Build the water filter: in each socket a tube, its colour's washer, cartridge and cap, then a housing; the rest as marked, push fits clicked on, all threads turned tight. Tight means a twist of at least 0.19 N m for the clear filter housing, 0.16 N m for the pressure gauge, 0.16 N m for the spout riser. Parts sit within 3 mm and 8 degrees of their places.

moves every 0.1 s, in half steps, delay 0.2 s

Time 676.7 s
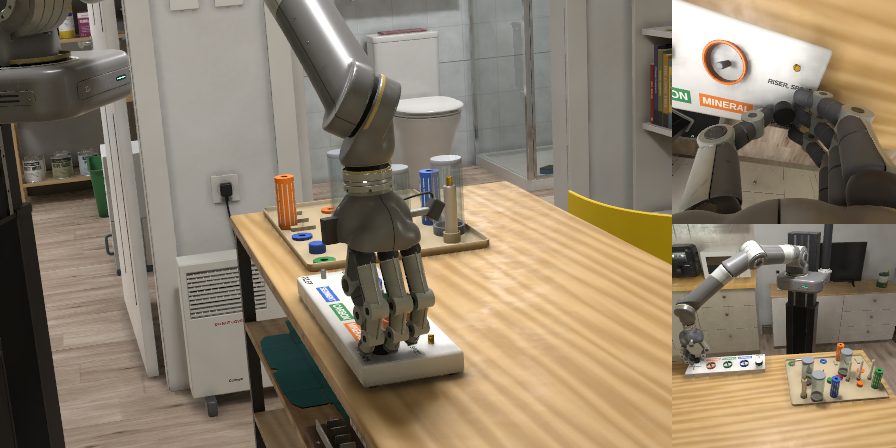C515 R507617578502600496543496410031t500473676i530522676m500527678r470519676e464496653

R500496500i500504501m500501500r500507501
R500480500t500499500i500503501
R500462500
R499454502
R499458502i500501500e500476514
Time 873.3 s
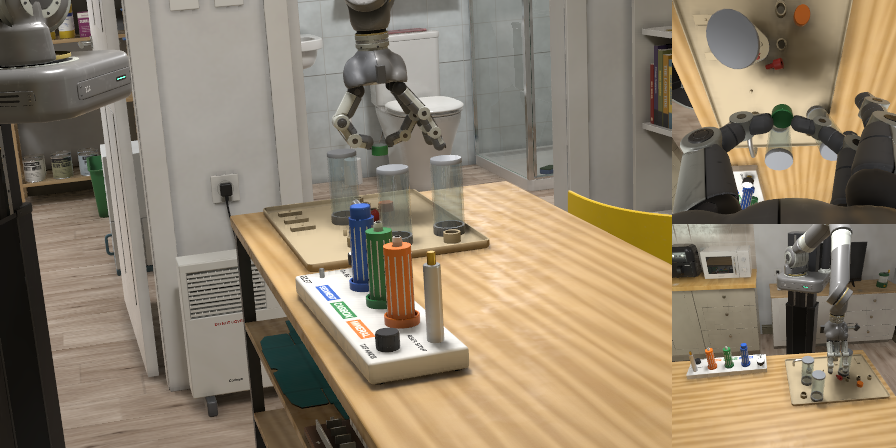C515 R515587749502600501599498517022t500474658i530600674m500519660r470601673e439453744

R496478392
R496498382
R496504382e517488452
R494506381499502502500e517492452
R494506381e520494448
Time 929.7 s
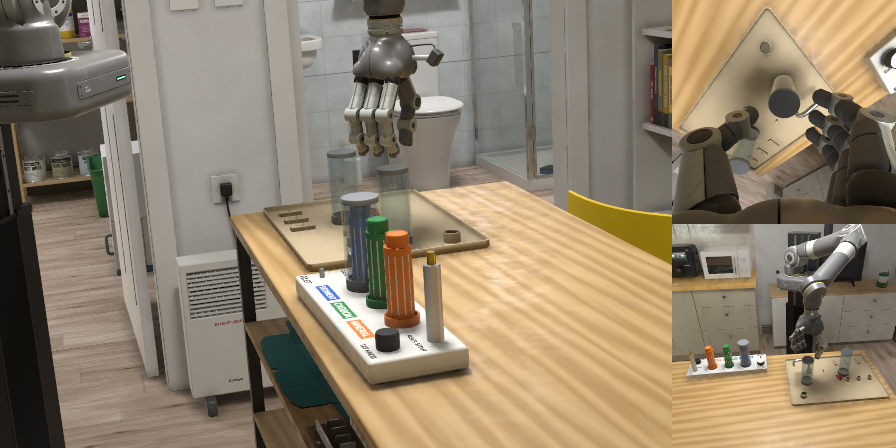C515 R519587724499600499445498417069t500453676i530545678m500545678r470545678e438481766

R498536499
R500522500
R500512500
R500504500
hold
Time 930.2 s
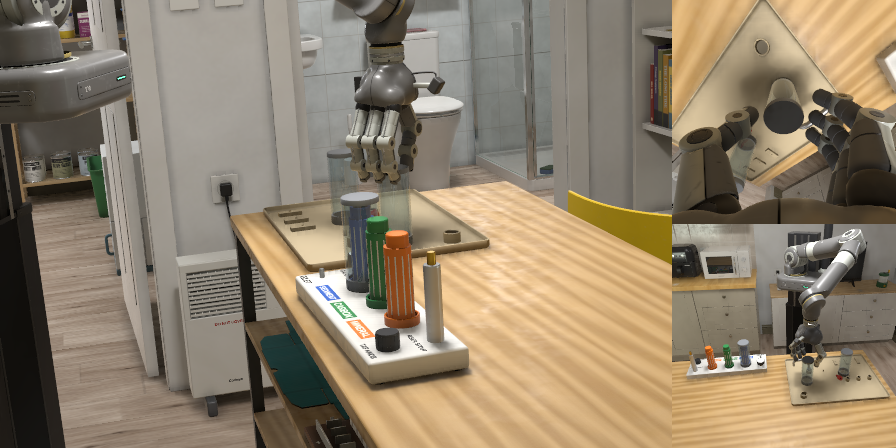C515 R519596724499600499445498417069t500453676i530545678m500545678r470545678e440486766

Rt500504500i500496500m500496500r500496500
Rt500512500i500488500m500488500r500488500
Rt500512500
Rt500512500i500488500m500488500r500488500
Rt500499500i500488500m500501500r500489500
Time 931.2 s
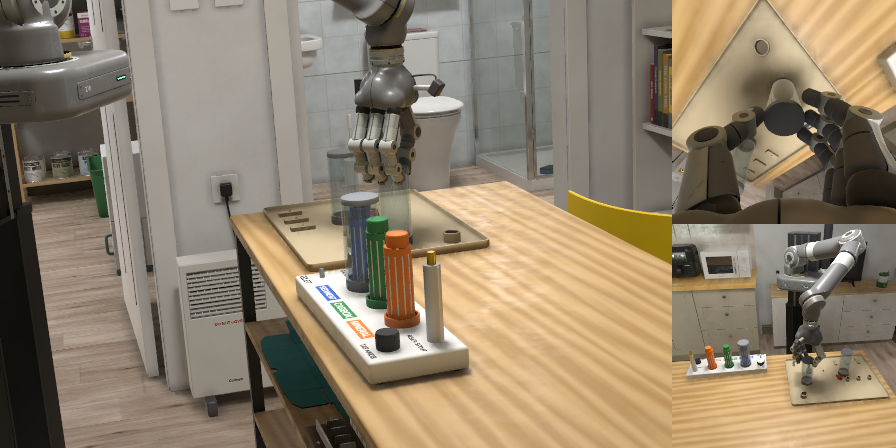C515 R519596724499600499445498417051t500463676i530531678m500538678r470531678e440486766

Ri500497499m500487497
Ri500497500m500485498
Ri500498500m500484497r500497500
R498498499
R500488500
R500474500500498500500
R499450497500488500500e489472498
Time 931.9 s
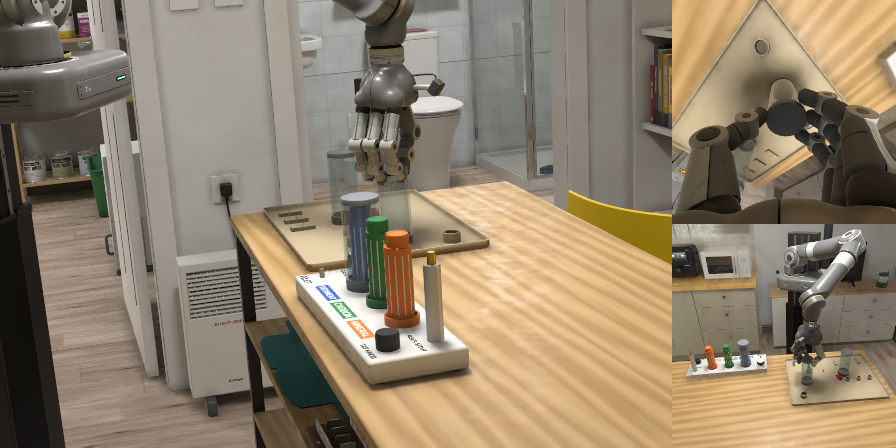C515 R519596724499600499445498417050t500466675i530526677m500539679r470527677e440485766

R498426492500476500500
R498404482500458500500
R496394466500444500500
R496398445500432500500
R493410426499424502500
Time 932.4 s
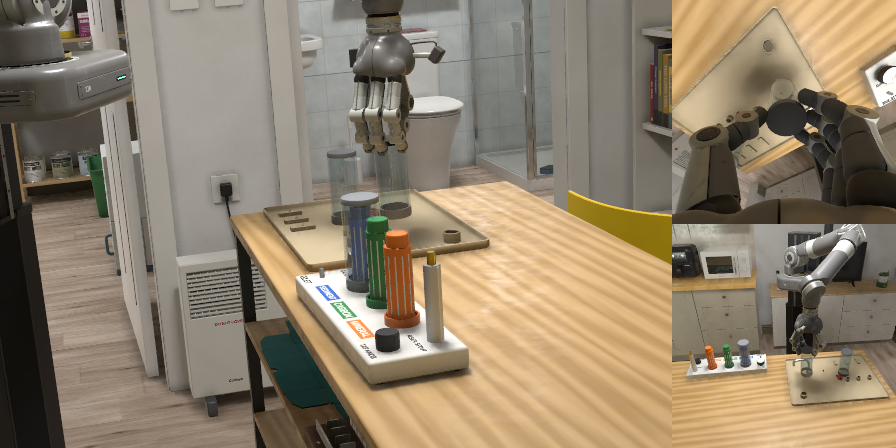C515 R519577721500600498467499406050t500466675i530526677m500539679r470527677e436468761

R492426411499420502500
R490444402499416502500e504432417
R490460398499414502500e508444415
R490472395499414502500e510452411
R490480395500414500500e512460409
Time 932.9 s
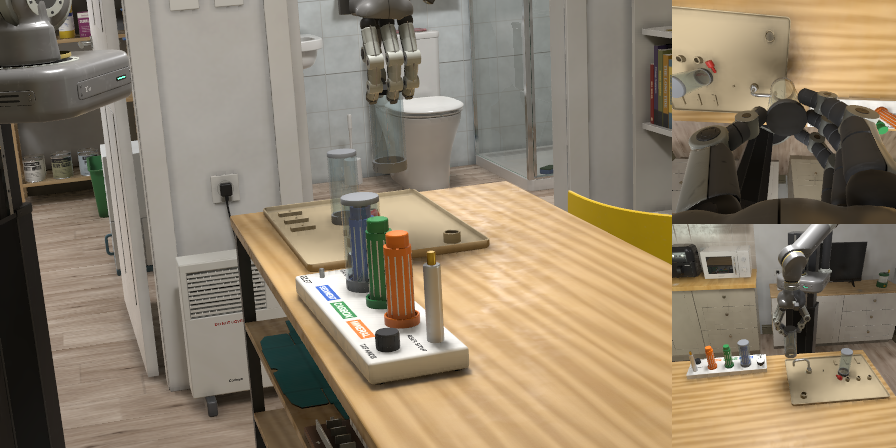C515 R516557698501600498541498409050t500466675i530526677m500539679r470527677e436447739

R490486395500416500500e510468411
R489488392500416500500e512476412
R490488391500414500500
R489488390500414500500
R489488385498416499500
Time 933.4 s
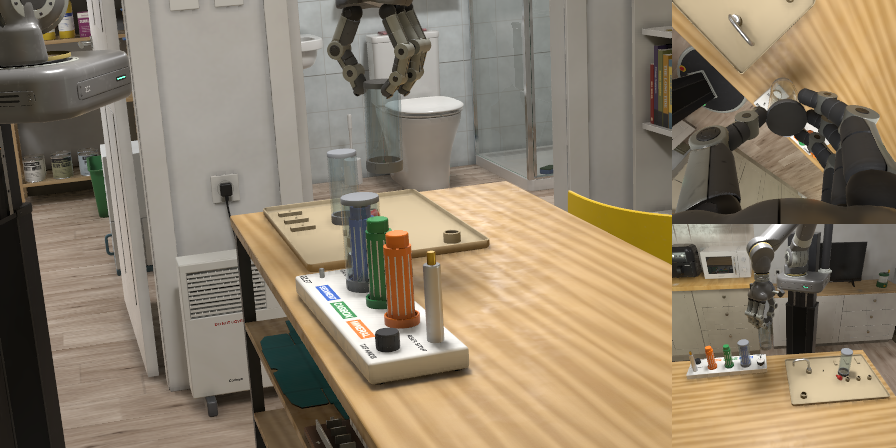C515 R514552669502600500595498468050t500466675i530526677m500539679r470527677e438438714

R489490382498422499500
R489494382499428502500e514510423
R489502390499438502500e517516430
R490508402498450499500e513516437
R493506431499464497500e509512453
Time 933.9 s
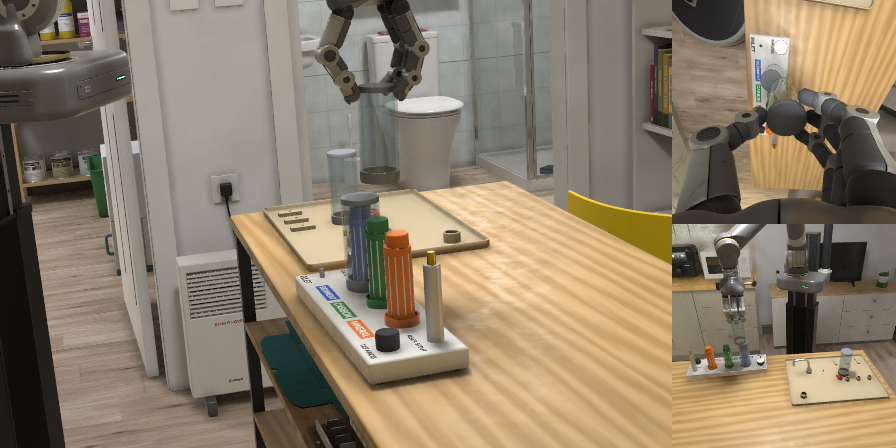C515 R511550637501600501591499541050t500466675i530526677m500539679r470527677e442439691

R496504459498478499500
R499506483498490499500
R501508496
R500510500
R499510502
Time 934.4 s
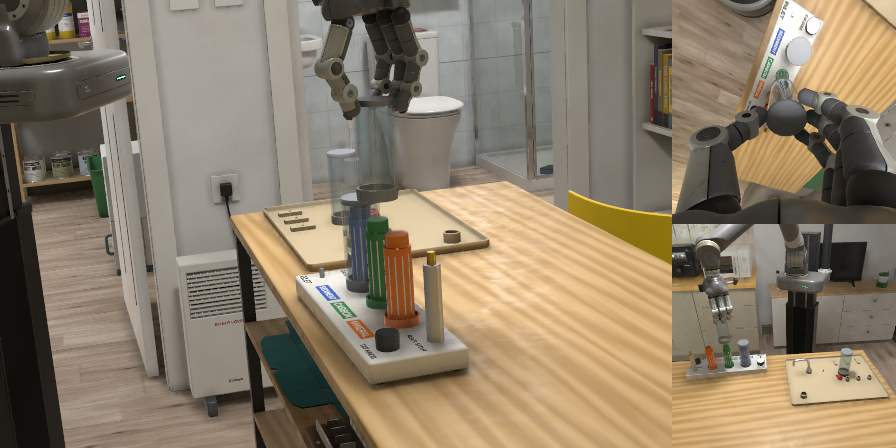C515 R510552623501600501578498562050t500466675i530526677m500539679r470527677e443441684

hold
hold
hold
R493512500501500498500
R490524501
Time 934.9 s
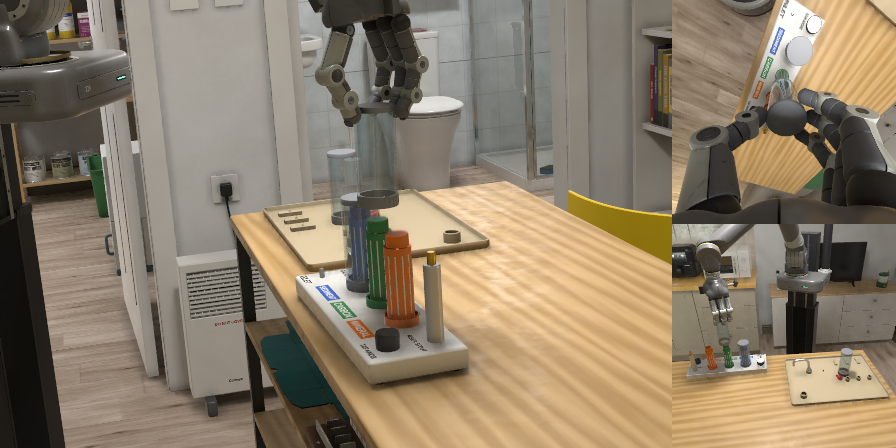C515 R509554623501600501579498562050t500466675i530526677m500539679r470527677e444441684

R491526499501500498500
R497524501502500497500
R497530501
R498540499
R500558500
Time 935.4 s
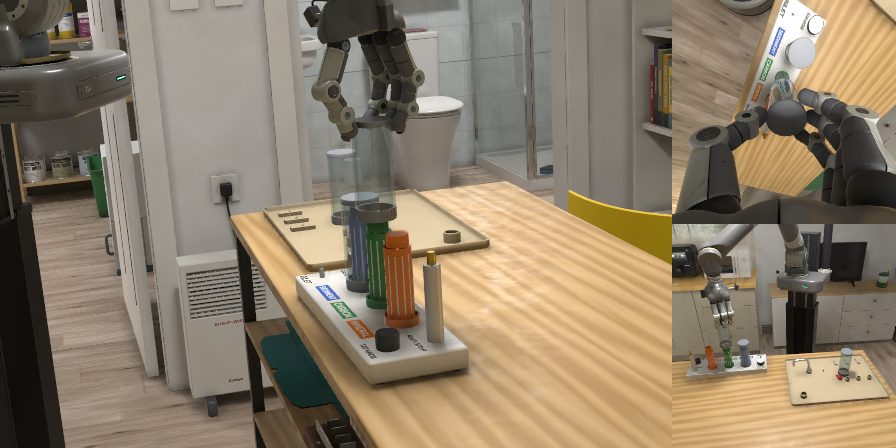C515 R508560623503600502578496562050t500466675i530526677m500539679r470527677e445443682

R502572501
R500574500
R498566499e526532493
R499552502
R501540503
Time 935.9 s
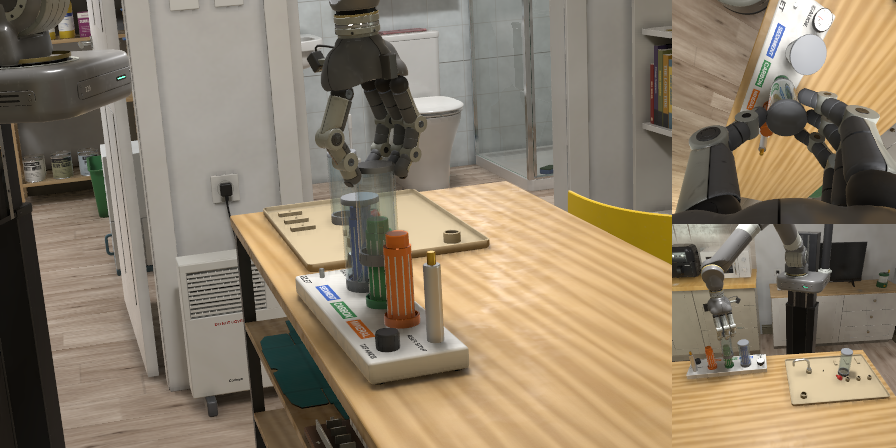C515 R508578623503600503579496562050t500466675i530526677m500539679r470527677e451451679

R500530500
R498522499
R498512499
hold
hold
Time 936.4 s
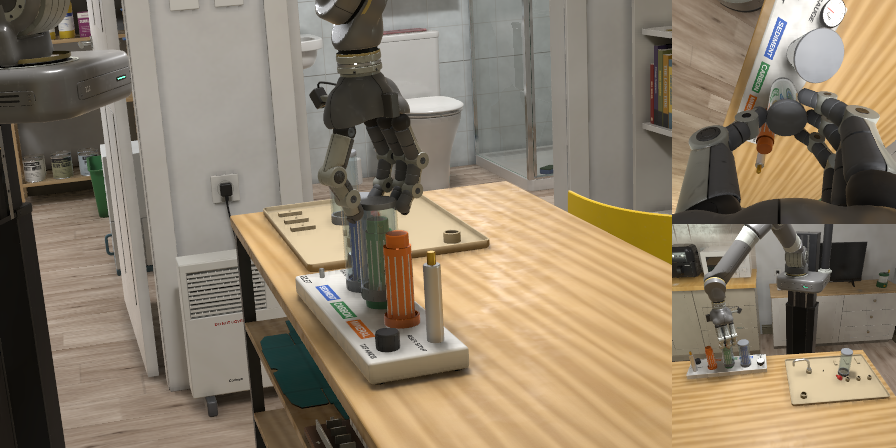C515 R508587623504600502578496562050t500466675i530526677m500539679r470527677e454455677

R498502503500516500500
R499504504500534500500
R498504506502558501500
R500504507502578501500t500510499r500498499
R500504507501596503500e524522551
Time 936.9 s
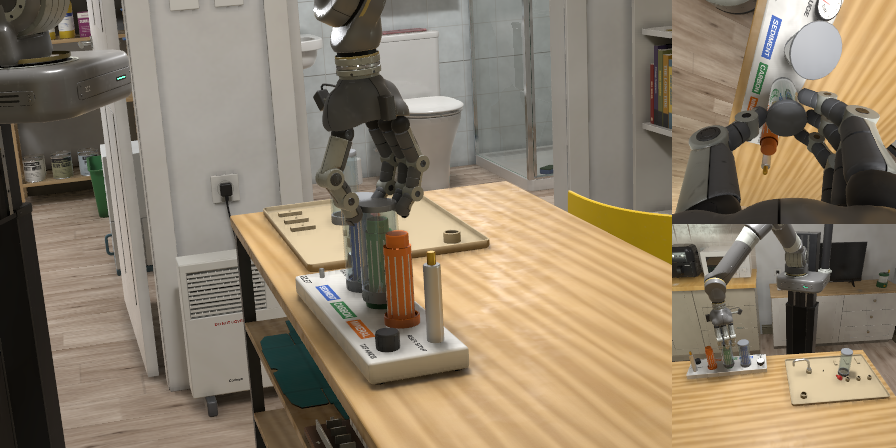C515 R508587623504600501588495547050t500466675i530526677m500539679r470527677e455455680

R500504507499606502500
R503504507500608500500
R503504507501610498500e527538554
R504506505500610500500
R505504503500610500500
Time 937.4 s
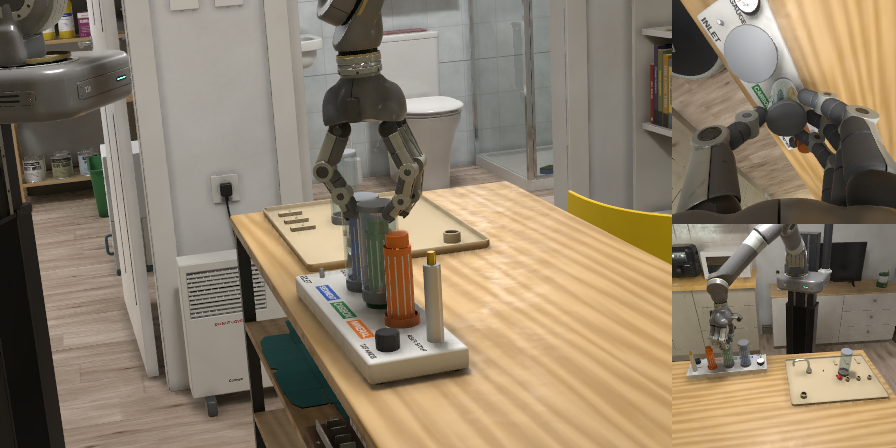C515 R508587624504600498590496456050t500466676i530526677m500539679r470527677e461462694

R505504503500610500500
R504506501500610500500e525556543
R504506501500610500500
R504504501500610500500
R504504498500608500500e520560525
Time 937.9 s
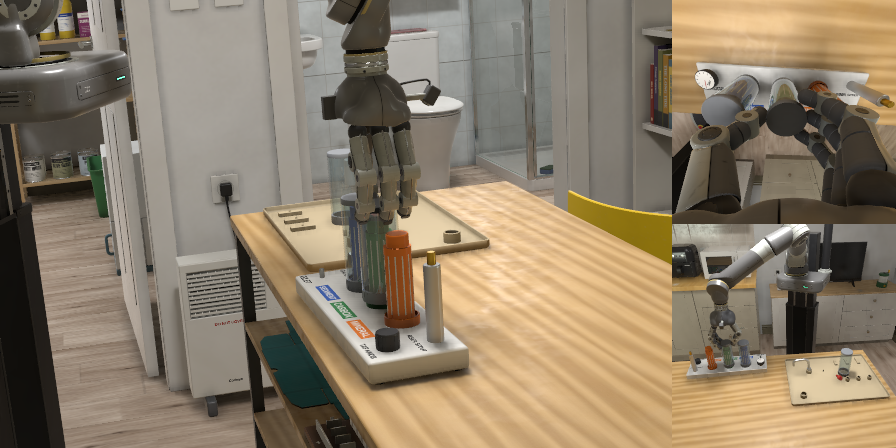C515 R509588624500600496507496400050t500466676i530526677m500539679r470527677e468475705

R502506497500608500500
R501504498500600500500
R499506497500588500500t500507498m500487497
R499506497500568500500t500502499m500496499r500499500
R500504500500546500500t500499500i500501500m500501500r500501500e506530506
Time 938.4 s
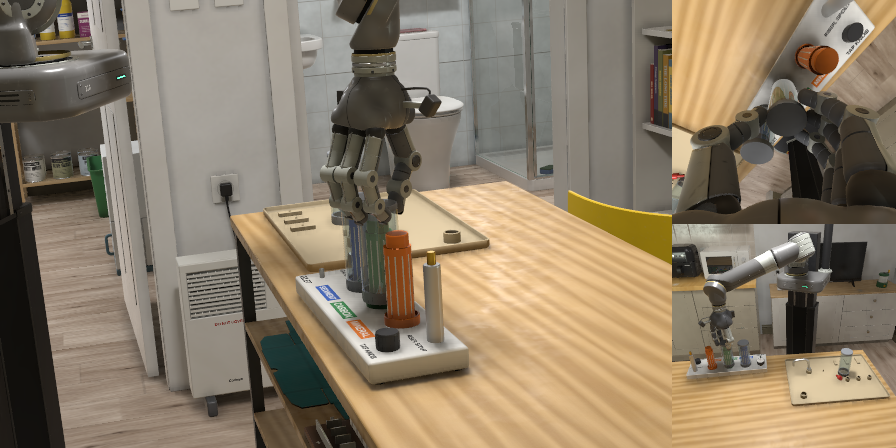C515 R510588623497600498421496439050t500466676i530526677m500539679r470527677e472488709

R500504500500524500500t500498500i500502500m500502500r500503500
Rt500497500i500504500m500503500r500504500
Rt500496500i500505500m500504500r500505500
Rt500492500i500513501m500508500r500512501
Ri500512501m500504500r500511501
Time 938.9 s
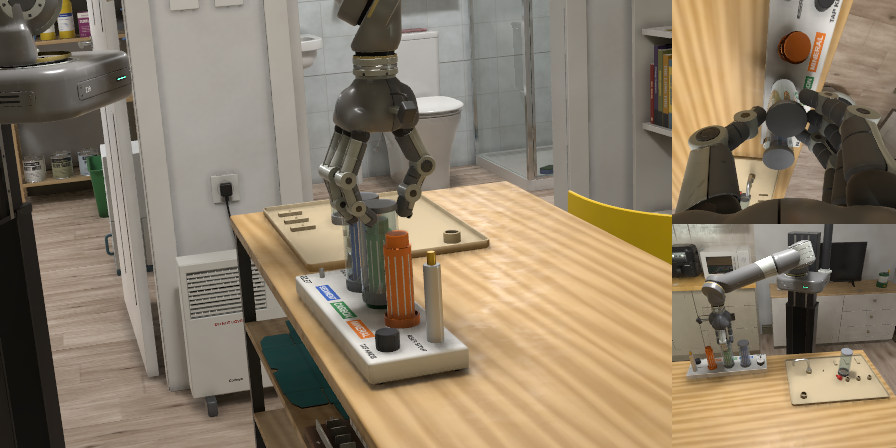C515 R510588623497600499406496465056t500463676i530529677m500542678r470530677e472492710

Rm500499500
R500498500500498500500t500498500m500495500
R500494500500484500500i500502500r500502500
R499490502501466498500
R496486502501444498500
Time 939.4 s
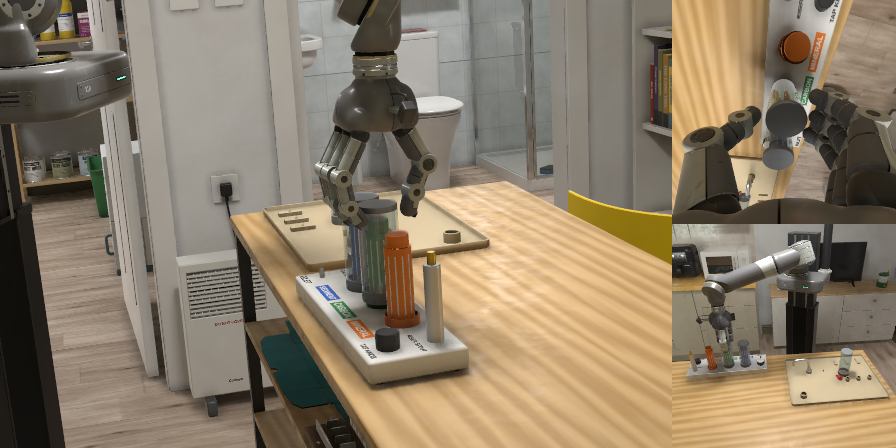C515 R510588623497600499407496463065t500456676i530541678m500544679r470541678e472491710

R496486502501422498500
R497490501501406498500e487450484
R498496499501396498500e485450478
R500498500500392500500
R498496499500392500500
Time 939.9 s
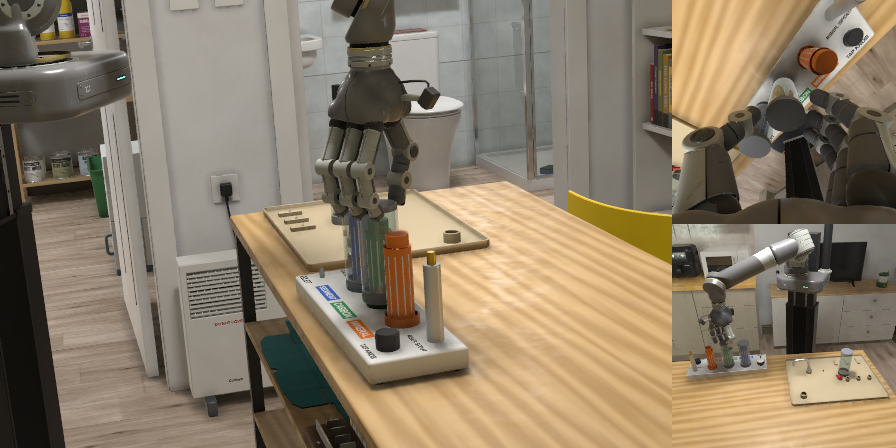C515 R509585623499600498453498412063t500456676i530542678m500542679r470542678e469478706

R497498501500394500500e483456467
R497498501500394500500
R500498500500392500500
R500496500500392500500
R498496499500392500500e480468461
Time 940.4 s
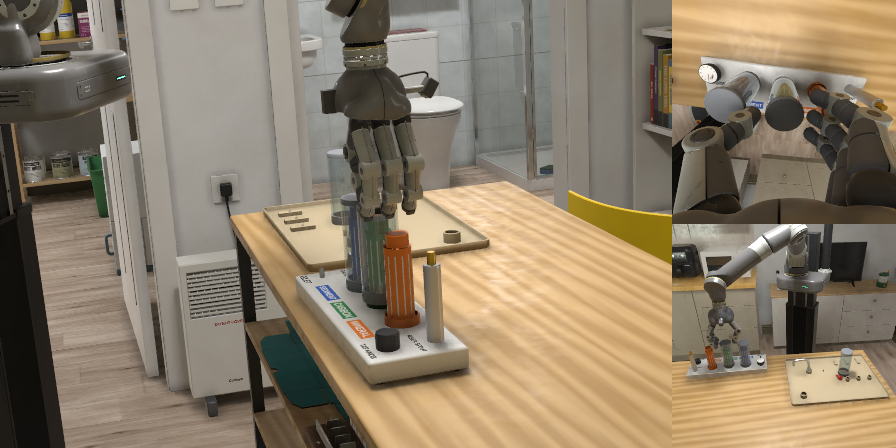C515 R509585624501600499552498415063t500456676i530542678m500542679r470542678e463465696

R500498500500392500500
R500498500499392502500
R501498498500394500500
R501504498500402500500e485486461
R498510499500414500500t500504500i500496500m500495499r500496500
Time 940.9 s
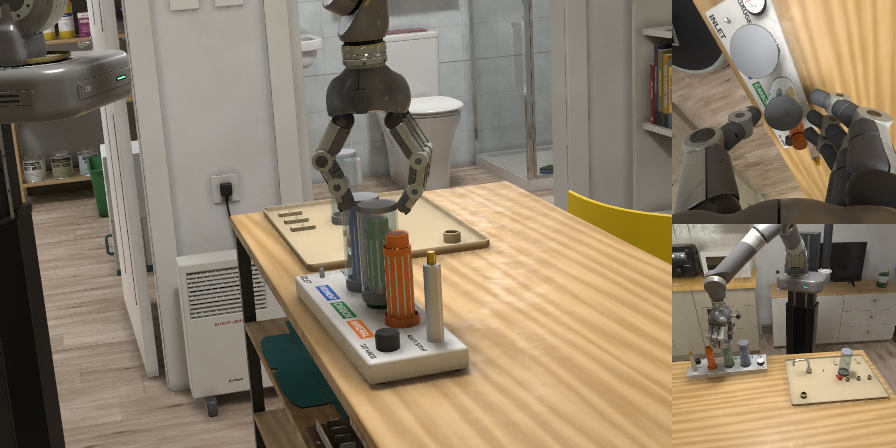C515 R509584623502600500600498502063t500456676i530542678m500542679r470542678e457457684

R500512500500436500500t500512500i500488500m500487499r500488500
R500512500500456500500t500512500
R500508500500478500500t500504500i500488500m500488500r500488500
R501504503500498500500t500503499i500501500m500498500r500501500
R500504500500516500500t500508498i500500499m500495499r500500499
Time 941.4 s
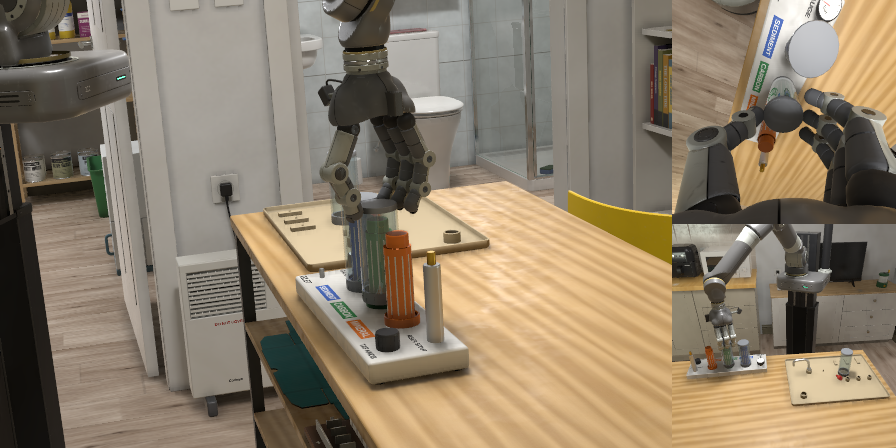C515 R509586623501600501579498562051t500462677i530531678m500536678r470531678e455455678

R498506499502536501500t500515496i500499499m500493498r500499499
R499504502502560501500t500517496i500496499m500491498r500496499
R501504503500580500500i500496499m500489497r500495499e518516538
R499504504500596500500i500496499m500487497
R502504504500608500500
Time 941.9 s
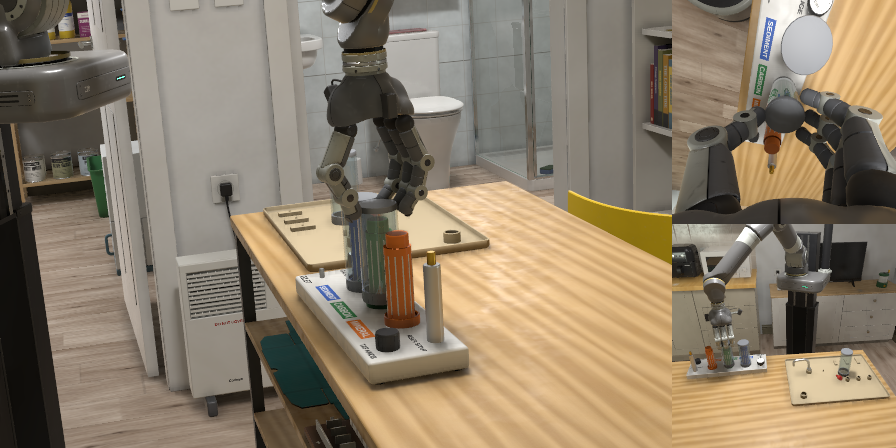C515 R509587623501600501594498533050t500464676i530528677m500538678r470528677e457457682

R502504504500612500500t500513497m500486498e526532551
R504502505500612500500m500485498
R505504503500610500500
R503504502500610500500
R504504501500612500500e524548544
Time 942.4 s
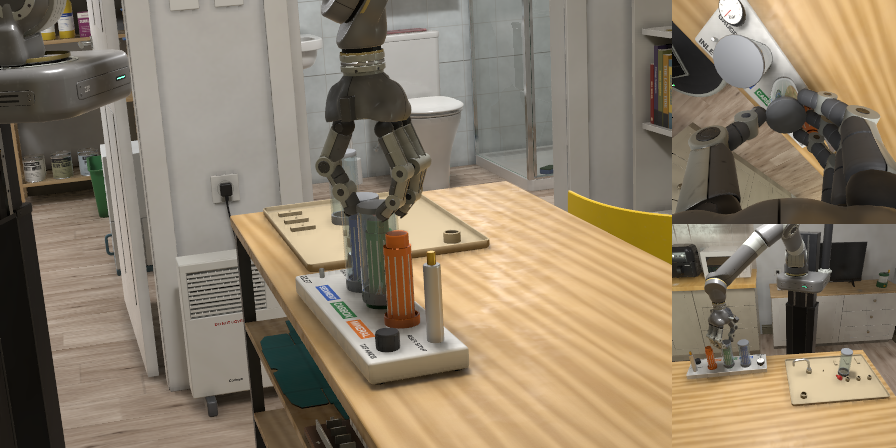C515 R508587623502600499579498438050t500465676i530525676m500538678r470525676e463465695

R504504501500612500500
R504504501500612500500
R504504501500612500500e520552532
R503504499500610500500e518554531
R504504498501608498500
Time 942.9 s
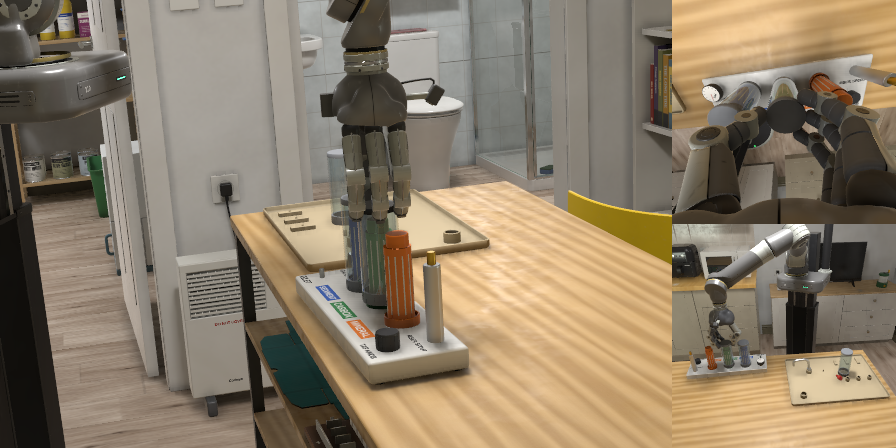C515 R509587624500600498486498401050t500465676i530525676m500538678r470525676e468477705

R503504499501602498500e514552519
R501504498501590498500t500509498m500488498
R501504498500570500500t500503499m500496499
R500502500500548500500t500499500i500501500m500501500r500501500
R500502500501526498500t500498500i500503500m500502500r500502500
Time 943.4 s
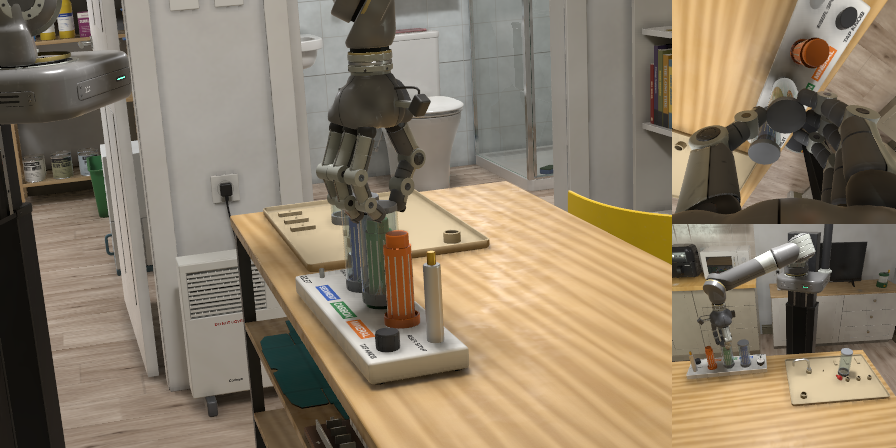C515 R510587623499600499413498450050t500465676i530525676m500538678r470525676e471489710

Rt500497500i500504500m500503500r500504500
R500502500500502500500t500496500i500505500m500504500r500505500
Rt500492500i500512501m500506500r500513501
Ri500512501m500503500r500512501
Rt500496500i500509501m500499500
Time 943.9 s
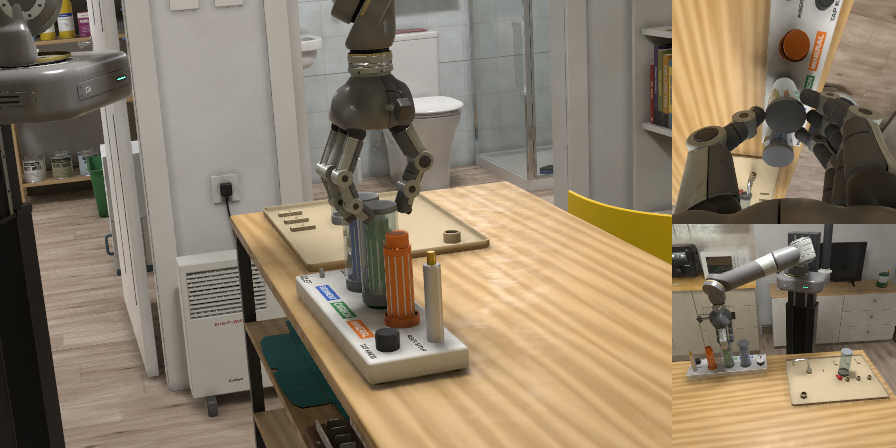C515 R509588623499600499406498465059t500461676i530530676m500543678r470530676e472490710

R500498500500498500500i500505501m500497500r500505501
R500494500500484500500
R500488500500466500500e497482498
R500486500500442500500e493468493
R500488500500422500500e489458488
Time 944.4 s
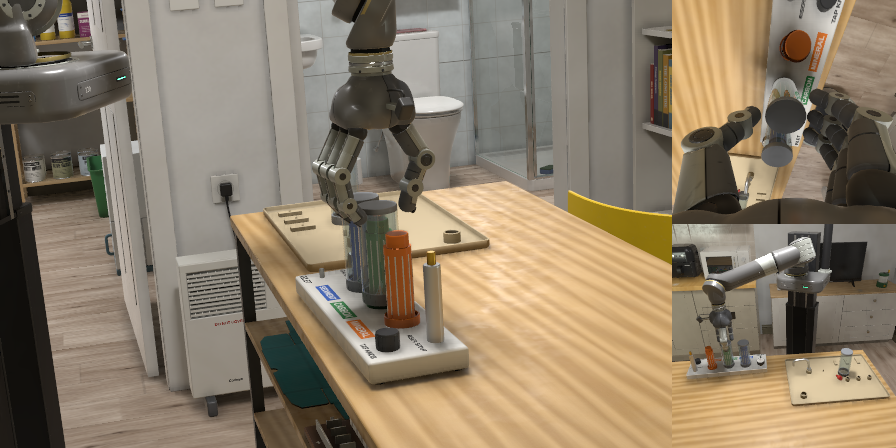C515 R510587623499600499410498457063t500456676i530541678m500543678r470542678e471488710

R498492499500406500500e488454482
R497496501500396500500e487452477
R497498501500394500500
R498500499500392500500
R500500500500392500500
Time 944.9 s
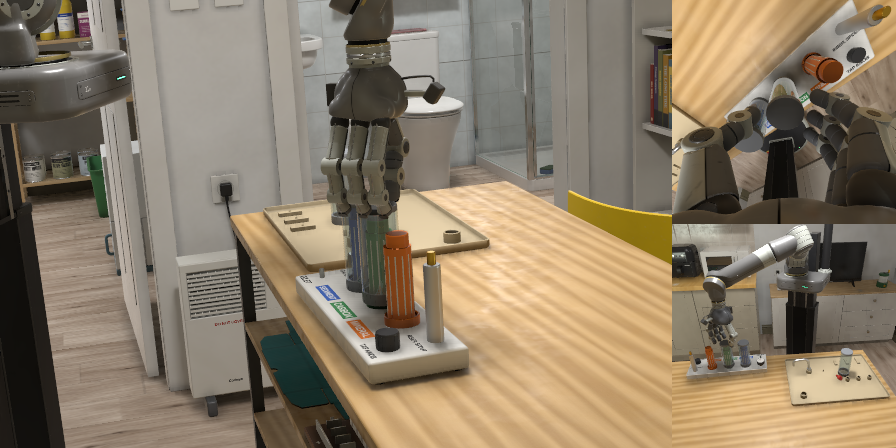C515 R509585623500600498472498404063t500456676i530542678m500542678r470542678e467475705

R498498499500392500500e481460466
R498498499500392500500
R500500500500394500500
R500498500500392500500
R498498499500392500500e480470461
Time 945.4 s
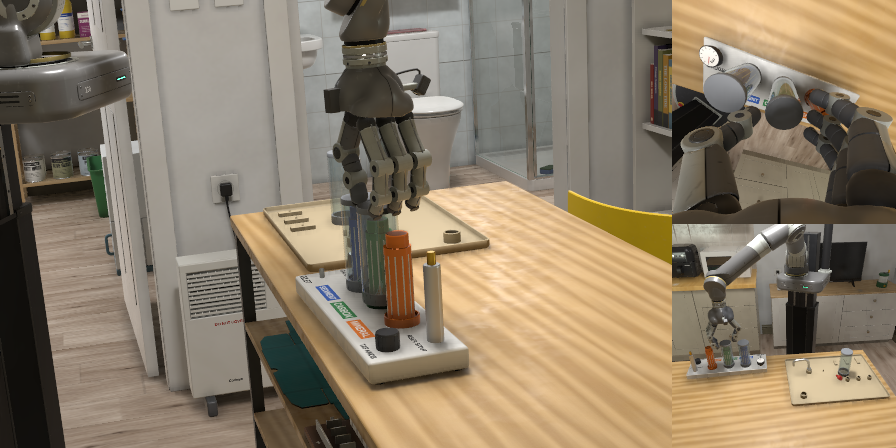C515 R509585623502600499569498427063t500456676i530542678m500542678r470542678e462463694

R500500500500394500500
R500502500499394502500
R501504498500402500500
R498510499500414500500t500504500i500496500m500495500r500496500
R498512499500434500500t500512500i500488500m500488500r500488500e494498477
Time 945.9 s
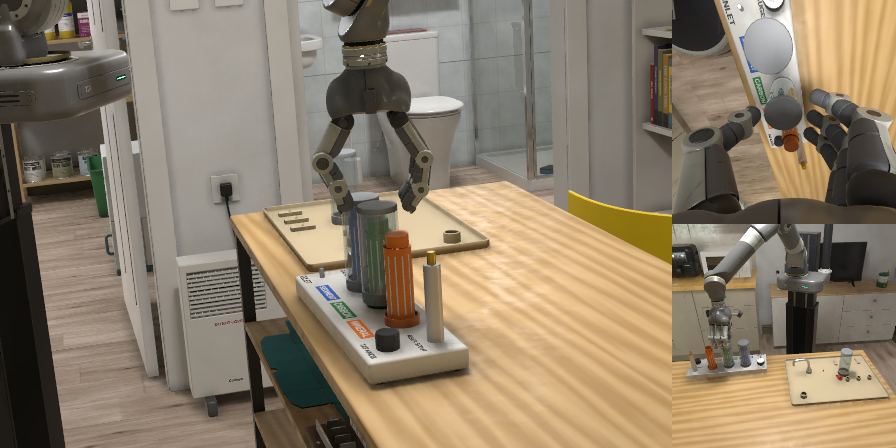C515 R509585623501600500598499521063t500456676i530542678m500542678r470542678e456456682

R500512500500456500500i500488500m500488500r500488500
R502508501500478500500t500512500i500488500m500487500r500488500
R502506501500496500500t500502500i500501500m500497499r500500499
R502506501500516500500t500507498i500501499m500494498r500500499
R500506500500536500500t500513496i500499498m500491497r500499498
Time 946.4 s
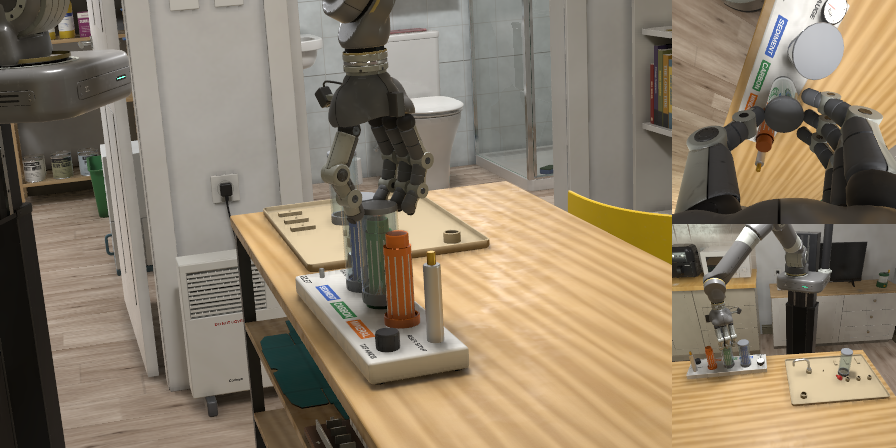C515 R509586623501600501578498562051t500462676i530528678m500536679r470529678e455456678

R499506502502560501500t500515496i500496499m500490498r500496499
R499504502502582501500t500515496i500495499m500488497r500496499
R502504504500598500500r500497500e520520542
R502504504500606500500t500513497m500486498
R502504504500610500500m500486498e525530550
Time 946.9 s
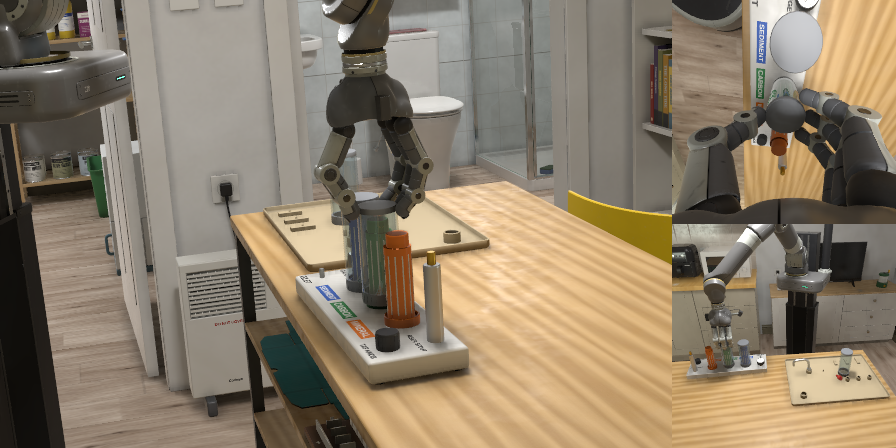C515 R509587623501600501599499516050t500464675i530526676m500538678r470527676e458459685

R502504504500612500500
R505504503500612500500
R505504503500612500500
R503504502500612500500e523546546
R504504501500610500500
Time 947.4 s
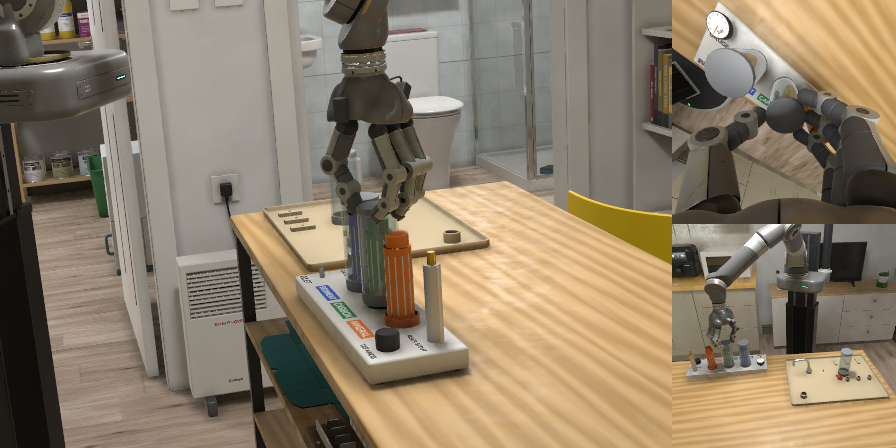C515 R509587623501600499564499423050t500465675i530525676m500538678r470525676e464467696

R504504501500610500500
R504504501500612500500e519554536
R504504501500612500500
R503504499500610500500
R503504499500602500500e514550519
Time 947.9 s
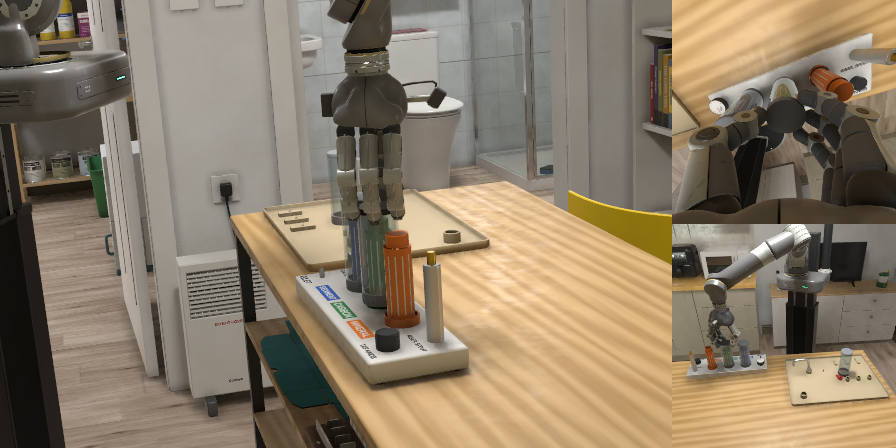C515 R509587624500600498466498406050t500465675i530525676m500538679r470525676e469480707

R501504498501590498500t500509498m500488498
R501504498501568498500t500503499m500496499
R501504498500548500500t500499500i500501500m500501500r500501500
R500502500500526500500t500498500i500503500m500502500r500503500
Rt500497500i500504500m500503500r500504500
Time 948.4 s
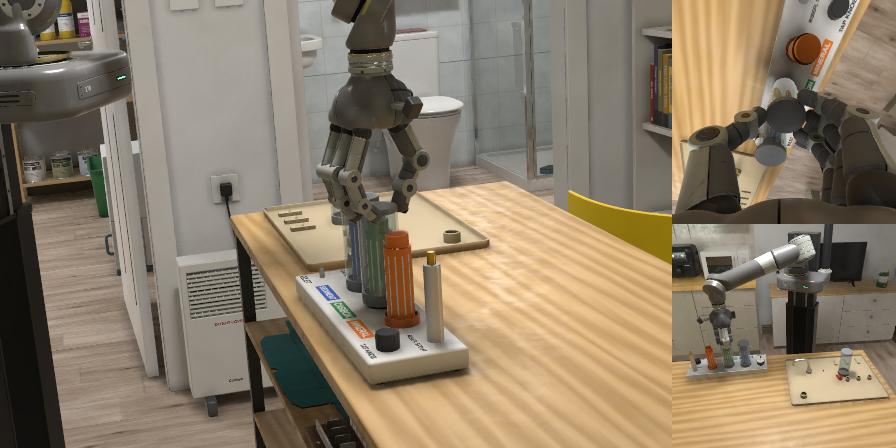C515 R510587623499600499409498458052t500464675i530525676m500539678r470525676e472489710

Rt500496500i500505500m500504500r500505500
Rt500491500i500512501m500506500r500512501
Rt500494500i500512501m500502499r500512501
Ri500509501m500499499
R500500500500498500500t500499501i500505501m500497500r500505501
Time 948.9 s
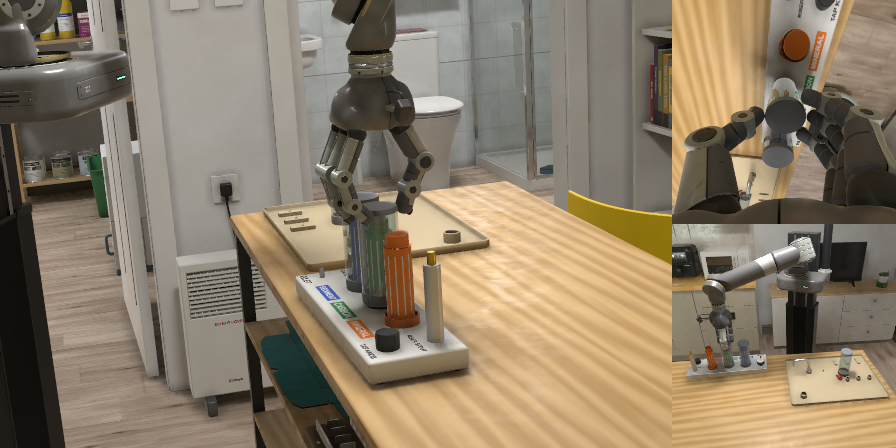C515 R510588623499600499406498465063t500458675i530535677m500544678r470535677e472490710

R500494500500484500500e499498502
R500488500500466500500
R500486500500444500500
R498488499500422500500
R497492501500406500500
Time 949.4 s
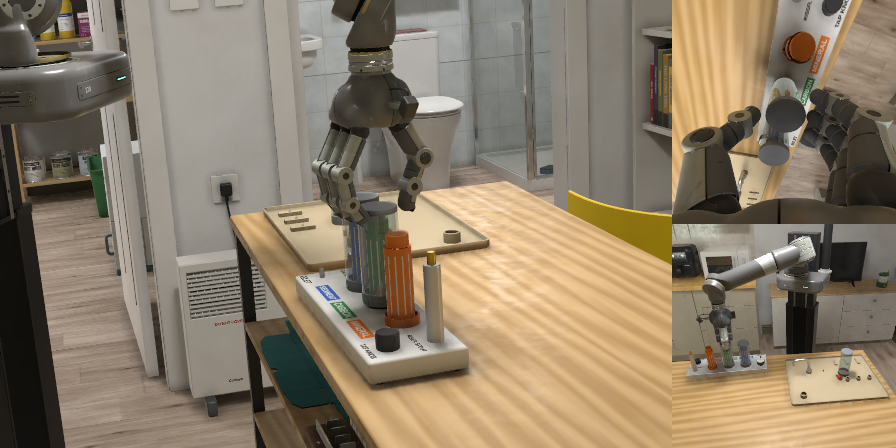C515 R510586624499600499415498448063t500456676i530542678m500542678r470542678e471486709

R499496502500396500500e487454480
R500498500500392500500
R498500499500392500500
R498500499500392500500
R497500501500392500500e481460466
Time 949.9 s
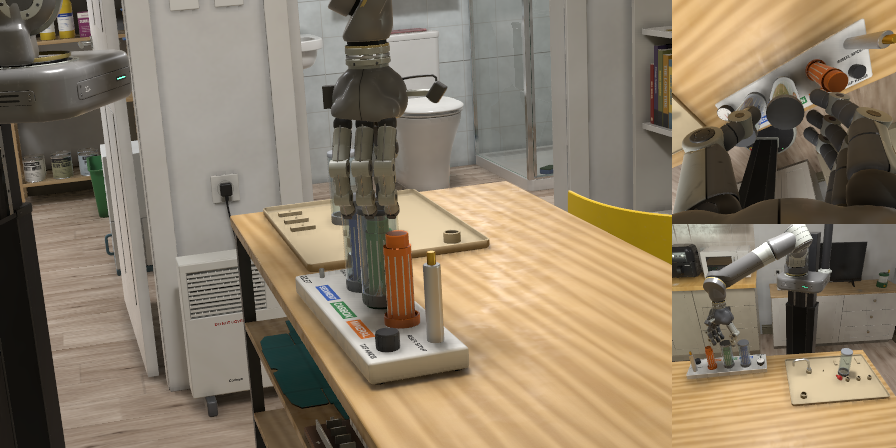C515 R509585623500600499493499400063t500456676i530542678m500542678r470542678e466472702

R500498500500392500500
R500498500500394500500
R498498499500394500500
R498500499500392500500e480472461
R500500500500392500500
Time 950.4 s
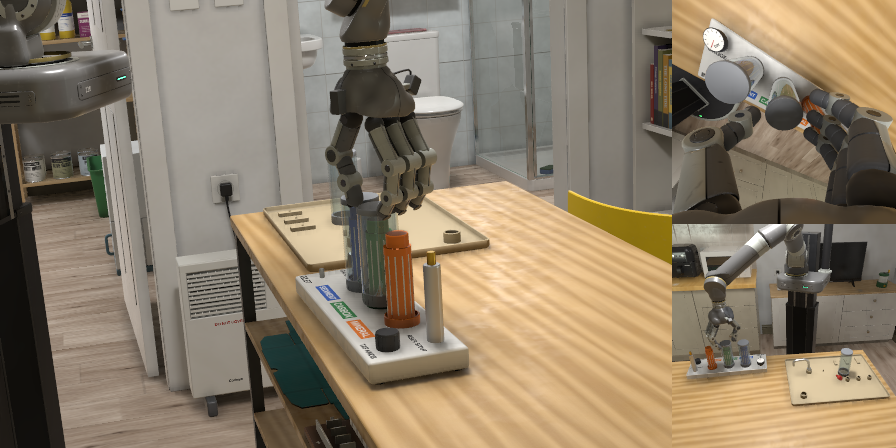C515 R509585623502600500582498443063t500456676i530542678m500542678r470542678e461461691

R500500500500394500500
R501504498500402500500
R501510498500414500500t500504500i500496500m500496500r500496500
R500514500500434500500t500512500i500488500m500488500r500488500e495500478
R500514500500456500500t500512500i500488500m500488500r500488500e500504488
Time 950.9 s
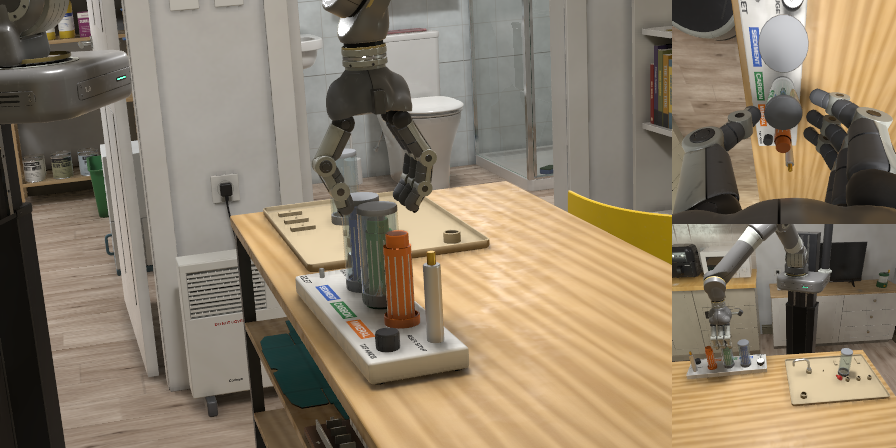C515 R509585623501600501593498538063t500456676i530542678m500542678r470542678e455456680

R500508500500478500500t500504500i500488500m500487500r500487500e501502491
R500504500500498500500t500503499i500501500m500498499r500500499
R500506500500518500500t500509497i500501499m500495498r500500499
R499504502500536500500t500515496i500499499m500492498r500499499
R499504502500558500500t500516496i500496499m500490498r500496499
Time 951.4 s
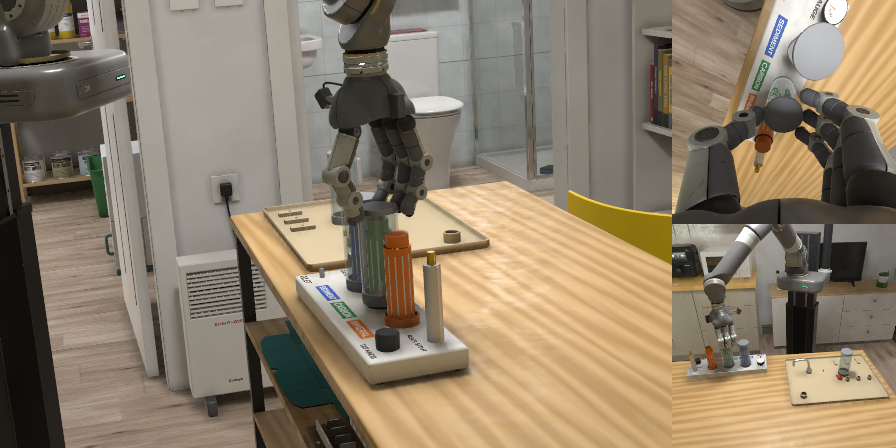C515 R509587623501600501580498561052t500461676i530530678m500536679r470529678e456456678

R499504502500580500500i500495499m500489498r500496499
R501502503502598501500m500487497r500496499
R502502504502608501500m500486497e524528547
R502502504500610500500r500499500
R502502504500610500500
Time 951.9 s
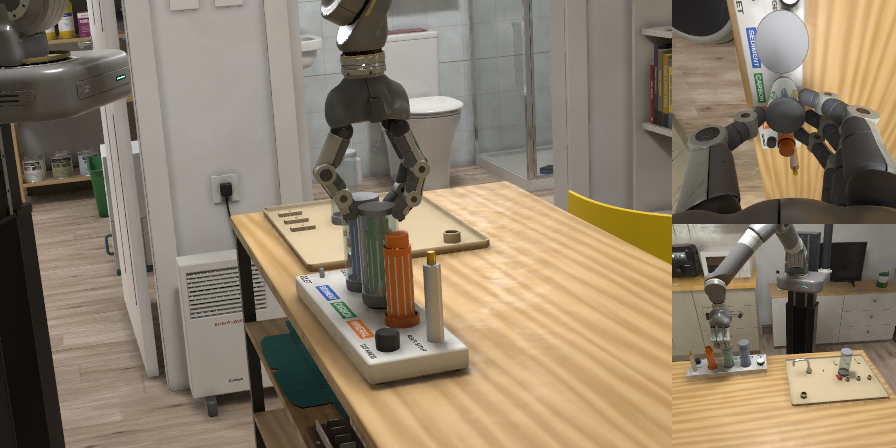C515 R508587623502600501600498496050t500465675i530526677m500538678r470525676e460460687

R503502502500612500500e525538550
R503502502500612500500
R505502503499610502500
R504504501500610500500
R504502501500610500500e521552538
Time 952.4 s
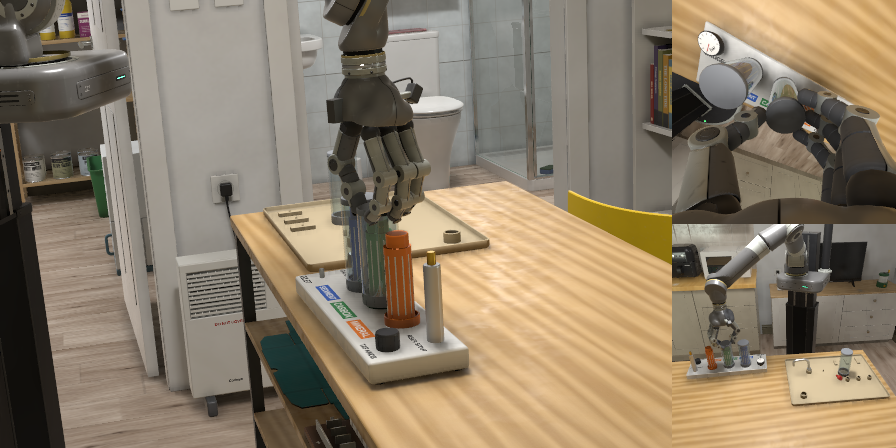C515 R509588624501600499547498412050t500465675i530526677m500538678r470525677e465469699

R504502501500612500500
R503502499500612500500
R503502499501610498500m500484497r500499500e515552524
R503502499501600498500
R501502498500588500500t500509498m500488498
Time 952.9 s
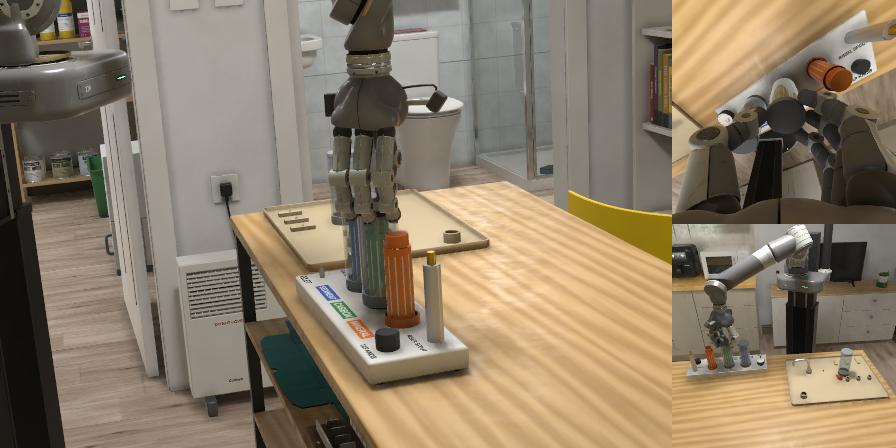C515 R509588624499600498447498415050t500465675i530526677m500538678r470525677e470483708

R501502498500568500500t500503500m500496500r500500499
R500502500500546500500t500499500i500501500m500501500r500501500
R500502500501524498500t500498500i500502500m500502500r500503500
R500502500501510498500t500497500i500504500m500503500r500504501
Rt500496500i500505500m500504500r500505500
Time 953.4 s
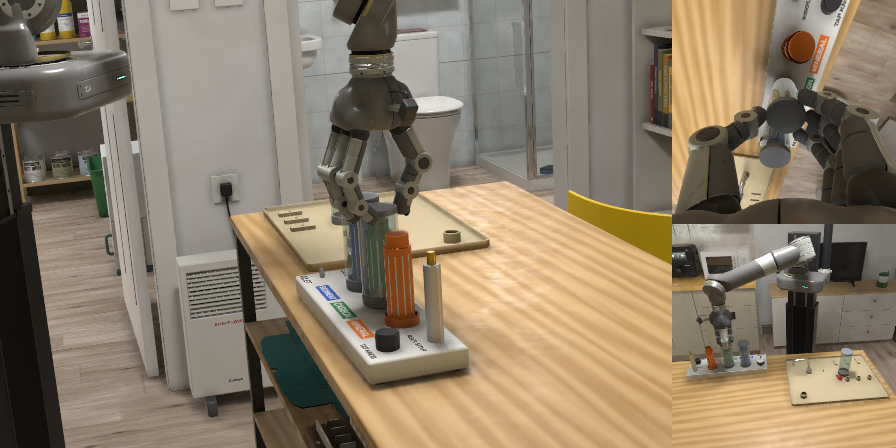C515 R510588623498600499407498463053t500464676i530526677m500540678r470525676e472490710

R500500500500500500500t500492500i500513501m500507500r500513501
Rt500494500i500512501m500503500r500513501
Rm500499500
R500498500500498500500i500504501m500497500
R500494500500484500500
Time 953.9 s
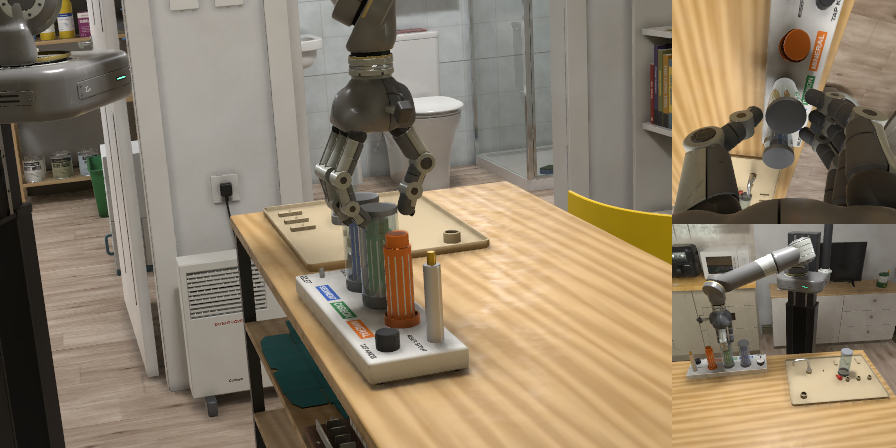C515 R510588623499600499406499465065t500457676i530539677m500545678r470539678e472490710

R500488500500466500500i500501500r500501500e496484499
R498486499500442500500i500501500e492472497
R497488501500422500500
R499492502500406500500
R500496500500396500500
